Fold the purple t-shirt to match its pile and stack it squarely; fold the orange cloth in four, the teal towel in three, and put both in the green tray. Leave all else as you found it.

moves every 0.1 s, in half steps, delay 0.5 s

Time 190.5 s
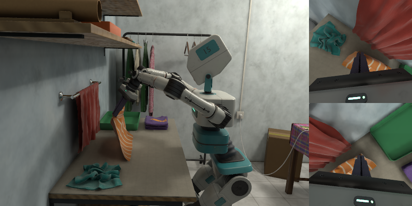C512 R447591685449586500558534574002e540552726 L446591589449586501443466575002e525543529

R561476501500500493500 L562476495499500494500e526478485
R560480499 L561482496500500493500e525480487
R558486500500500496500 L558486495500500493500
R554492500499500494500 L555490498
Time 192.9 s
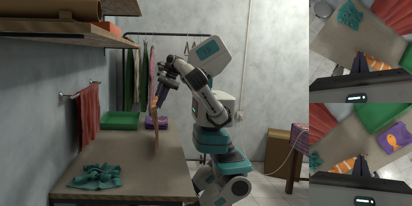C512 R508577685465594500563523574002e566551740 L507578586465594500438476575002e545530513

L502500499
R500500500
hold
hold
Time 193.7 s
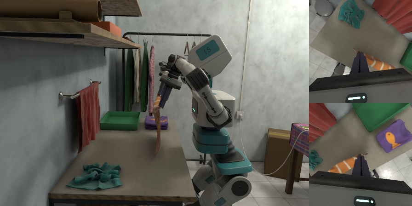C512 R511577685466594500563523574002e567551741 L510578586466594500438477575002e546530513

hold
hold
hold
R498504501 L498504501498500501500
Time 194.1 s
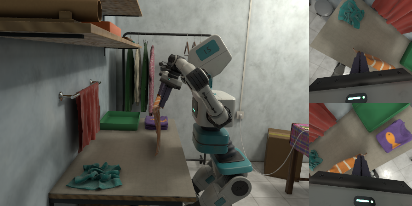C512 R511577685466594500563523574002e567551741 L510578586466594500438477575002e546530513

R497510502 L496510500
R495518503501500502500 L493518500e502500496
R492524502 L489522497501500502500e500504493
R488530503 L486526497
R481534504499500503500 L482532497499500503500
R476536503 L476534498
R473536502499500503500 L474536499499500503500
R469538500500500504500 L469538500500500504500
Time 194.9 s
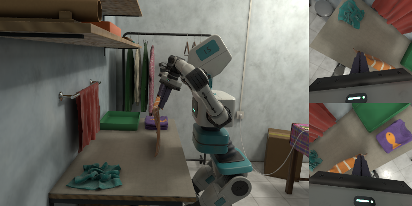C512 R510580685465594501563523574002e567553742 L509580586466594500438477575002e546530513

R465538500e496506500 L465536500
R463536501500500504500 L462536499499500503500
R459534501 L460536499499500503500
R459536501499500503500 L458536500500500504500
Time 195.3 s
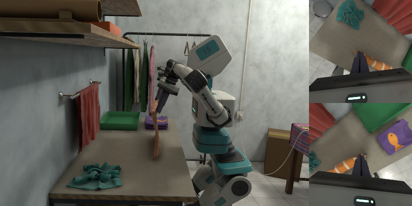C512 R505587686464593500563524574002e566557743 L505587585464593500438476575002e543533512

R456536501499500503500 L456536501
R456534501500500504500 L456536501500500504500
R456534501500500504500 L456534501
R456536501500500504500 L456534501500500504500
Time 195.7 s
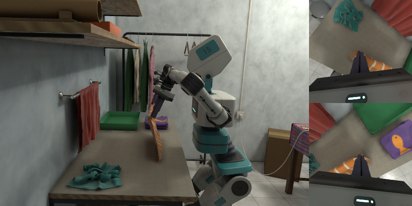C512 R498596686462592501562525574002e564559743 L497596585462592500439475575002e539537512

R455536499500500504500 L456536501500500504500e485514507
R453536500499500505500 L453536500500500504500e485514507
R453536500499500505500 L452536498500500504500e483516506
R452534501500500504500 L451534499500500504500
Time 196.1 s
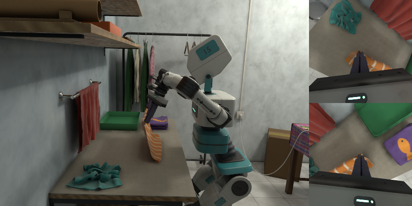C512 R488603686460592501562527574002e561560742 L487603585459591500439473575002e535541513

R452534501501500506500 L452534501500500504500
R452534501 L452532501501500506500
R453530500500500504500e479500489 L453530500500500507500
R453528500499500505500e477500486 L453530500
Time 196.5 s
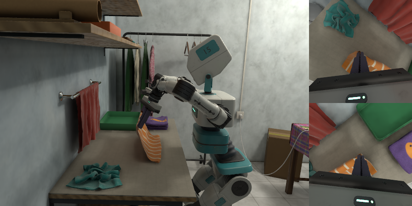C512 R478611686457590500561529574002e556562741 L477611585457590500440472575002e531545515

R454526502e478502487 L453528500499500503500
R454526502500500504500 L453526500500500504500
R455524499 L455524499
R458522500 L458522500
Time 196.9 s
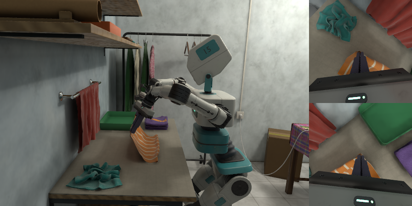C512 R468619686455589501560530574002e551563738 L467619585454589500441469575002e527549517

R459520501499502503500 L461520500499500503500
R466516502 L465516500
R472512500499500503500 L472512500
R479508501 L479508501501500502500
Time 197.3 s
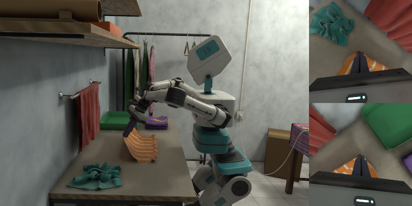C512 R458625686452588501559532574002e545563735 L457625585452588500442468575002e523553520

R486506499 L486506499
R493502500501500502500
L498500501501502502500
hold
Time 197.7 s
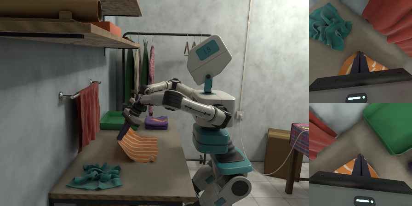C512 R450629686451587501560532574002e542564733 L449629585451587499442468575002e520556522

L500500500500500500500
hold
hold
R500500500
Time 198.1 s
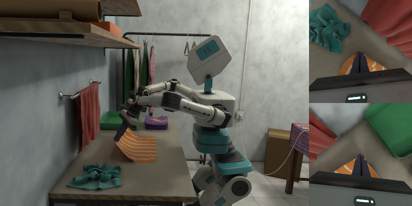C512 R447630686450587501559533574002e540565732 L446630585450587500442467575002e520558523

L502500499
R507500500 L509500499
R516498500 L516498500e505488497
R525496499 L525496499499500498500
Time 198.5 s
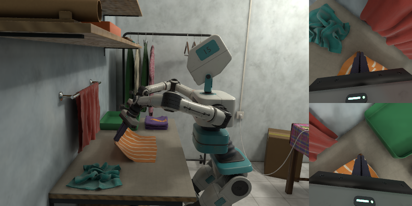C512 R447630686450587501559533574002e540565732 L446630585450587500443467575002e520558523

R532496499499500498500 L534496498
R541498499 L541498499501500497500
R547498497500500496500 L546498498501498497500
R549498496 L550498498500498496500
R549500496 L552500497500500496500
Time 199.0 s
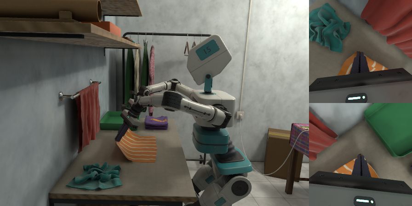C512 R450630686450587501559533574002e542565733 L449629585450587500443467575002e521556522

R550502498501500497500e529498517 L550502498500500496500
R550504498500500496500 L550504498500500496500
R550510498 L550510498e511490491
R550516498500500496500 L550516498500500496500
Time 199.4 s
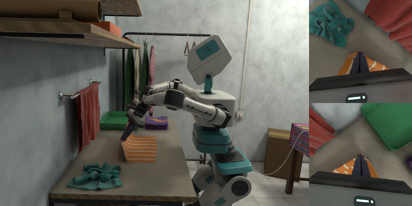C512 R460629686452588500559532574002e547565737 L459629585452588500441468574002e523554519

R548520499 L548518499
R546522498500500496500 L547522497
R545524497 L545524497500500496500
R543524498 L543524498
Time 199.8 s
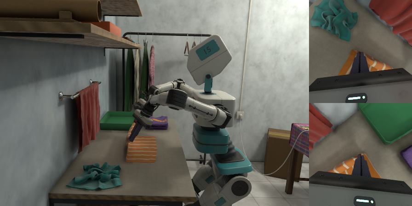C512 R469630685453588500560531574002e551566739 L469630584454589500441469575002e525553516

R539526500500500496500 L541526499500500496500
R538528498 L538528498
R537530496 L537530499501500497500e497504502
R537532499501500497500 L537532499500500496500
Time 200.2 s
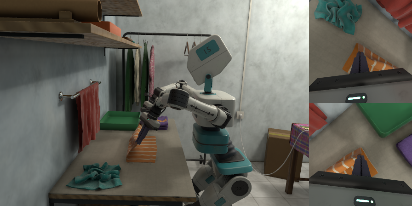C512 R481635685455589500561530574002e558569743 L480635584456590500440470575002e527553514

R532532499500500496500 L532532499
R529534499500500496500 L529534499
R528532500 L528532500501500497500
R525530499501500497500 L525530499500500496500
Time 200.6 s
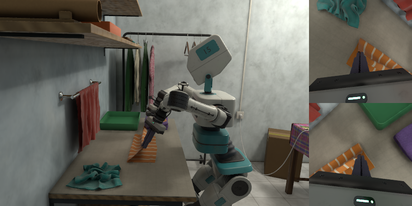C512 R489641684457590500561529574002e562573745 L489641583458591500440472574002e526555513

R522530498500500496500 L522530498500500496500
R519530500500500496500 L521530499500500496500
R514526501 L516526500
R512522500501500497500e500498500 L512520500e494506506
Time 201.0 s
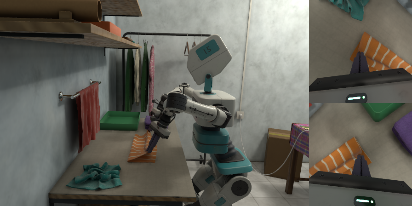C512 R496648684459591500562528574002e564575747 L495648583459591500439473575002e524557514

R509516499 L507516500499500498500e495500508
R504510500 L505510501
L503504501
hold
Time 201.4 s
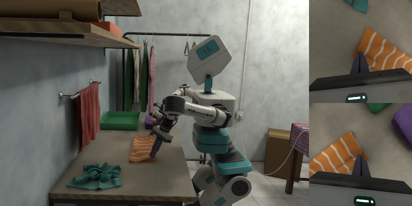C512 R500654684461592500562526574002e565577747 L500654583462592500438475575002e523561515

R500500500
hold
R503500501
R506500499 L504502500
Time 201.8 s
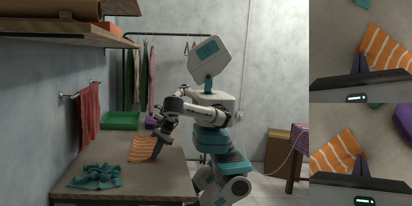C512 R502657684462593500563525574002e564577747 L501656583462593499438475575002e522561516

R509500499 L509502499
R511500498 L512502500
R511500498 L509500499
L504500500
R503500501
hold
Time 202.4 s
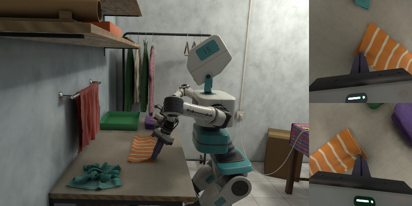C512 R502656684462593500563525574002e565578747 L502657583463593500438475575002e522562516

hold
R500500500500500500518 L500500500502500499518
hold
L500500500500500500500
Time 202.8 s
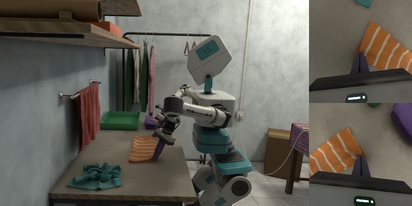C512 R504656684462593500563525574002e566578747 L503657583462593499438475575002e522562516

hold
hold
hold
L502500499
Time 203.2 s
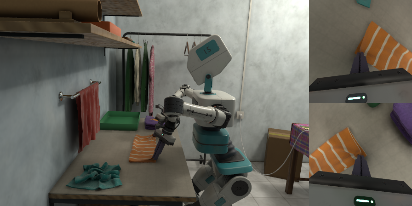C512 R504656684462593500563525574002e566578747 L503657583463593500438475574002e522562515

R502500503 L503500498
R506500506 L506500494
R508500509 L508500490
R509498511 L509498488
R513494513 L511494487
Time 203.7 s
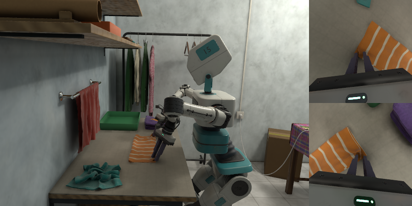C512 R504656684462593500563525574020e566578747 L503657583463593500438475575020e522562516

R513490513 L512490486
R509486511500498500500 L509486488499502498500
R503480505502494499500 L503482489500506496500
R495470491503490498500 L491474489499510494500
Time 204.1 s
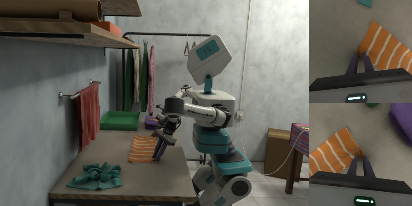C512 R506656686462593500563525574020e570579748 L505656581463593500438475575020e523562514

R489462478505488497500 L478466490499512494500e528476476
R486462469508488498500 L470464493499514491500
R487468463506488499518 L464468494499514491518
R490482457505486497500e442464477 L462478495499514491500
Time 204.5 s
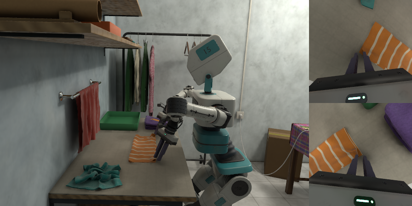C512 R508653688462593500561525575020e575581750 L507654579464593500439476576020e526560510

R494494452505486497500e439462472 L461488498499516491500
R496500444506486499500 L457496498499516491500
R497502437506486499500 L451500499499514494500
R496502428505486497500 L446500500499514494500
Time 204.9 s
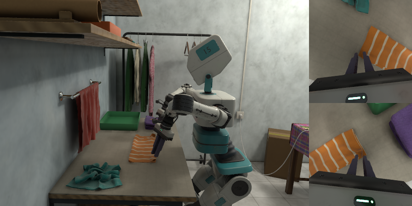C512 R505645682464593501554521581020e565575747 L501646577470595503446480582020e532557505

R497502422505486497500 L443502499498516492500
R500502414503486498500e418468421 L441500498499516491500e481506523
R498502408504486500500 L442500500499514491500
R499502405506486499500 L446500500500514493500
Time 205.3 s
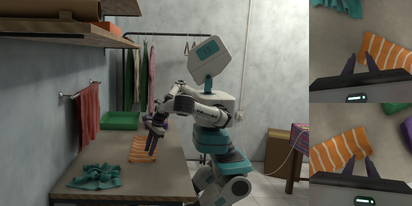C512 R504645671465594501547516587038e554569742 L493645576476597505453484587038e532557504

R500502402505486497500 L451500499499516494500
R498502401503486498500e446488399 L460500499499516494500
R497504399503486498500e455490394 L472500500499514494500
R497504399503486498500 L484500500499514491500
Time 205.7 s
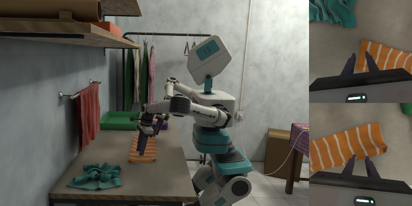C512 R504645651466594502537511592038e531560722 L479645576484599507463488592038e527560509

R498504401503486498500 L494502501499514491500
R499504405504486500500 L499508503499514494500
R498504408506484499500 L504512502499516494500
R498504412505484497500 L503514501499516491500
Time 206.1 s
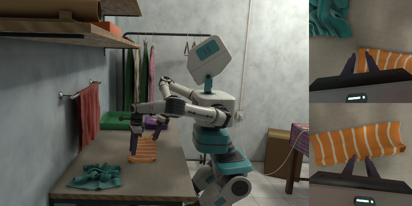C512 R503646630468595503527506596038e519558698 L470645576491599507474490596038e522562514

R498506419503486498500 L504516502499514491500
R499506428504486500500 L505520504499514491500
R497504434504486500500 L504520502498514492500
R498506443503486498500 L501518502499510494500
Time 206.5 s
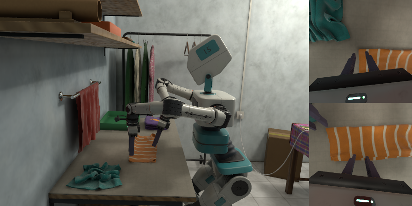C512 R503647609469595504517501599038e514560677 L469646577498600507484493598038e520565517

R499508452503488498500 L501516502
R499510463503490501500 L503514501500502500500
R499512471503494501500 L503516501
R497518476500498500500 L500516500
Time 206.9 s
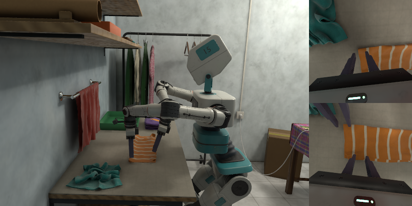C512 R503648592470595505506497600038e514563660 L470650577506600506495494600038e518568520

R498524480 L500514500
R498526485 L500514500
R499524487 L500512500
R499520491 L500510500
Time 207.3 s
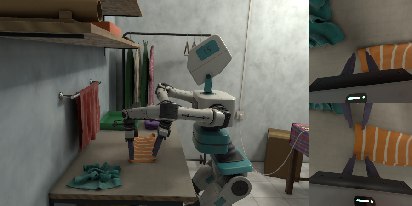C512 R502650584471595506499494600038e515565652 L471654577507600506497495600038e517570521

R498512497 L501506502
L501504502
R500502500
hold
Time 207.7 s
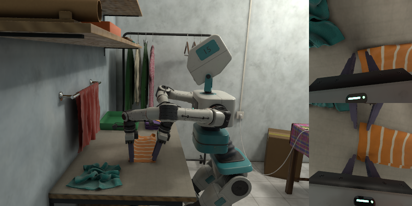C512 R502655580471596506499494600038e515569648 L471657577507600506497495600038e517571521

hold
hold
R494502501 L500502500
R489502504 L501506502
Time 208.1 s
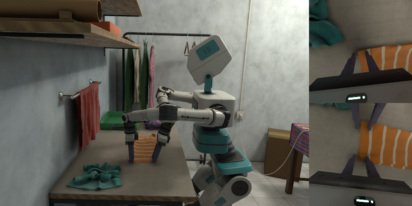C512 R502657579471596505499494600038e515570647 L471658577507600506497495600038e517572521

R490506503 L501514502
R498506501 L501516502
R500506500 L500512500
R497506499
R496508500
L500508500
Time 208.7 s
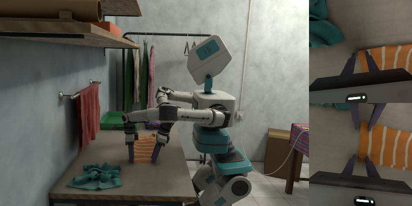C512 R501657580471596505499494600038e515570648 L471658578507600506497494600038e516572521

hold
hold
R497504499
R498504501500500500494 L500508500502500499493
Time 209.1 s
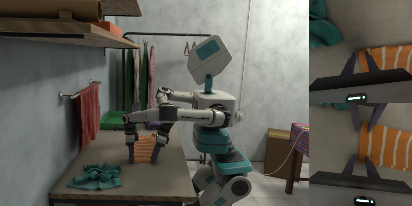C512 R500658580471596505499494600038e515571648 L471659578506600505497495600039e516572522

R498504504 L499506503
R497504507500500500487 L499506505502502499487
R496504509 L500506512502502499500
R497504511503500501481 L500506512502500499493
R500504507 L500506512
R500504507500500500494 L500506507502500499493
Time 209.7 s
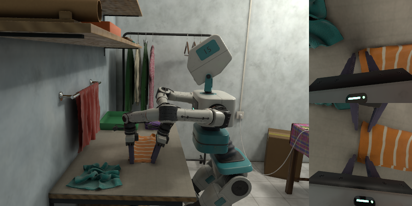C512 R500658580471596505499495600038e515571648 L471659578507600505497495600039e516572522

R499504510 L501506509
R500506507500500500494 L501506509500500500494
R499506510500500500494 L501508509500500500494
R500506507 L501508506
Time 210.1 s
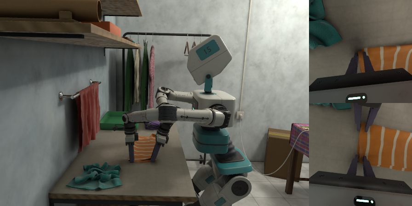C512 R500658581471595505499494600019e515571649 L471659579507600505497495600019e516573523

hold
R500508504502500499500
hold
hold
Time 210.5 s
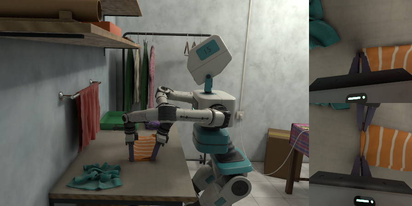C512 R500658583470595505499494600005e514570651 L471659581507600506497494600005e515573524

R501502506 L500502504
R500496507499500498500 L501496506502502499500
R500486507 L500488507504502500500
R501478506 L500478507505500501500
